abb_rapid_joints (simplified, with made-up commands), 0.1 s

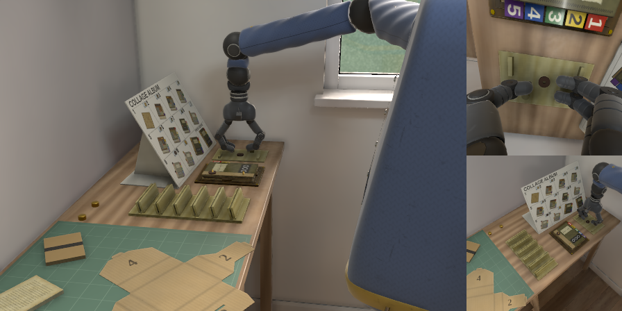R joints 98 54 -115 72 -74 10 82, 838 -623 24, 0 0 -100, 90 44 0, 38, tips 0 -31 159, 15 29 160, -15 29 160. Torso joints 663. Base. Camera -86 861 654, 51 -79 -35, -85 -53 -2
MoveAbsJ [97.6,54.3,-114.9,71.7,-73.6,9.5,81.7], v10, fine, tool0;
g_MoveTo 37.8;
Set_thumb [0.0,-31.2,158.8];
Set_index [15.2,29.1,159.9];
Set_middle [-15.2,29.1,160.5];
Set_torso [663.3];
Set_base [0.0,0.0,0.0];

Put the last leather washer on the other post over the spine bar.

MoveAbsJ [97.2,54.3,-114.9,71.5,-73.2,9.4,81.6], v40, fine, tool0;
Set_thumb [0.0,-31.8,159.7];
Set_index [15.2,29.2,159.8];
Set_middle [-15.2,29.2,160.4];
